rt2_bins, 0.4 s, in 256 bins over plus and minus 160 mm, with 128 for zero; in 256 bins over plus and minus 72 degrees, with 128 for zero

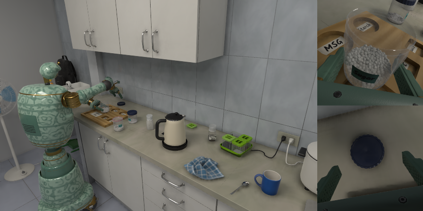R 712 -214 103, 43 -17 -89, -34 -94 1, 103. L 455 -219 72, 16 -91 -38, -99 -17 1, 78. Base. Camera -1052 -1410 818, 86 36 -37, 38 -93 -3

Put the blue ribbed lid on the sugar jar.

0 147 127 81 128 128 128 28 128 128 128 128 128 128 99 128 128 128
